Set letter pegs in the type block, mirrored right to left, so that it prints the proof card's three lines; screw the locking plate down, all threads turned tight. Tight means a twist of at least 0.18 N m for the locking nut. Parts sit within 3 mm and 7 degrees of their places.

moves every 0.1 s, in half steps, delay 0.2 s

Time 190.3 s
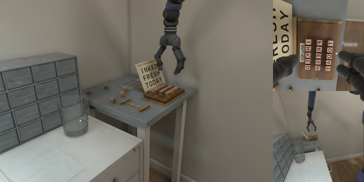C521 R539570501500600500578500438076t500450677i515548678m485548678e524400423

R494444509t500493500i500507500m500507500
R475428531
R454436554i500504500
R427458567
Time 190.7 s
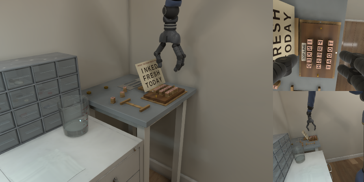C521 R538565502500600500578500438083t500447677i515551678m485551678e524397421

R403482564
R386488542
R380484517
R375482499
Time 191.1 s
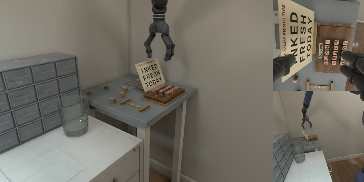C521 R523556515500600500578500438089t500444677i515555678m485555678e523398422

R374486494e461530502
R377498502e460544512
R382516513e464560526
R397542532e471584543
